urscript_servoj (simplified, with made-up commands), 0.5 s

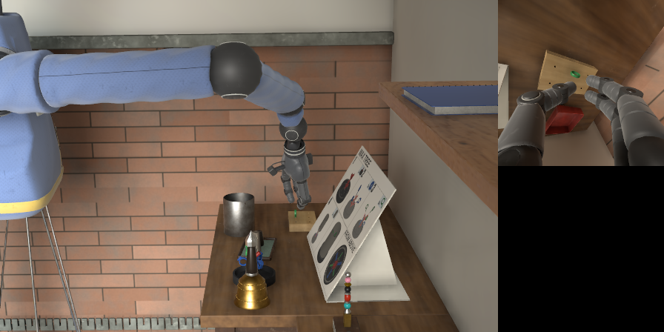R joints 96 19 -110 91 -47 5 61, 841 126 79, 12 41 -91, -25 90 37, 15, tips 0 -20 176, 15 18 178, -15 18 178. Torso joints 685. Base. Camera 496 -1908 721, 10 96 -25, 99 -10 -1
servoj([1.6722, 0.3329, -1.9121, 1.5894, -0.8209, 0.0860, 1.0670])
rq_move(229)
set_thumb([0.000, -0.020, 0.176])
set_index([0.015, 0.018, 0.178])
set_middle([-0.015, 0.018, 0.178])
set_torso([0.685])
set_base([0.000, 0.000, 0.0000])

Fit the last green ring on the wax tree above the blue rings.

servoj([1.6410, 0.3300, -1.9193, 1.5774, -0.8051, 0.0661, 1.0492])
rq_move(219)
set_thumb([0.000, -0.022, 0.176])
set_index([0.015, 0.021, 0.178])
set_middle([-0.015, 0.021, 0.178])
set_base([0.000, 0.000, 0.0003])
